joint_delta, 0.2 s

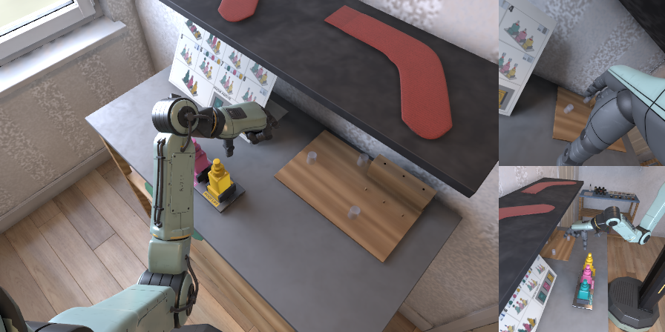R joints -52 18 111 -41 -94 42, 535 357 204, 24 -2 -97, 96 -10 24, 82, tips 20 -13 147, 19 125 148, 8 52 90, -13 49 80. Torso joints 694. Base. Camera 237 -91 888, 30 46 -83, 83 -56 -1

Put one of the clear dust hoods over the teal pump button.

R521500488525521485493t499506501i500492502m500500501r500500500 B500500500
